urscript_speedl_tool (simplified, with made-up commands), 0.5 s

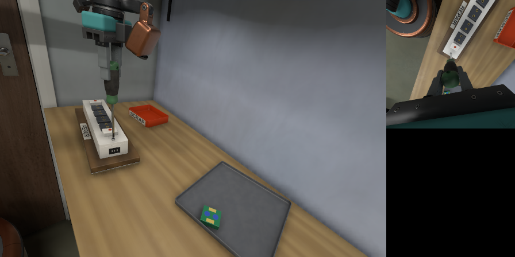R -185 114 444, 1 100 0, 19 0 98, 33. Camera 389, 9 45 89, 98 -19 0

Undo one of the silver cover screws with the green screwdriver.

speedl(in_tool([0.003, 0.001, 0.001, 0.01, 0.01, 2.08]), a=5)
rq_move(200)
